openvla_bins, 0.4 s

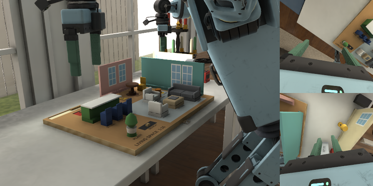R 116 -227 1432, 3 95 30, 5 -30 95, 32. L -120 -64 633, 2 96 29, 21 -29 93, 110. Base. Camera 393, -3 -95 -30

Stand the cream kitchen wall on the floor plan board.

163 118 189 130 205 153 73 128 128 128 128 128 128 255 128 128 128
